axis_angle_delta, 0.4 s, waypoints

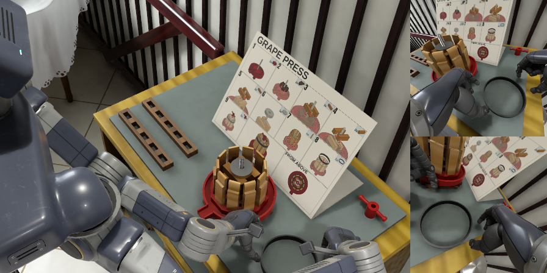R 533 -402 57, -10 9 -99, 70 71 0, 29, tips 15 16 125, 15 77 125, 6 43 74, -10 41 66, -21 39 60. L 424 -292 81, 35 -35 -87, -71 -71 0, 39, tips 15 -10 125, 15 -83 126, 6 -44 75, -10 -40 66, -21 -39 60. Base. Camera -27 -725 1143, 38 55 -75, 82 -57 0

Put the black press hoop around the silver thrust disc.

right position: -0.2 0.4 -3.1; gripper: 2.9; thumb: 0.0 0.0 0.0; index: 0.0 -0.1 0.0; middle: 0.0 0.0 -0.1; ring: 0.0 0.0 -0.1; little: 0.0 0.0 0.0
left position: 0.4 -0.3 -5.6; gripper: 2.9; thumb: 0.0 -0.7 0.0; index: 0.0 0.6 0.0; middle: 0.0 0.0 -0.1; ring: 0.0 0.0 0.1; little: 0.0 0.0 0.1
base: 0.0 0.0 0.0
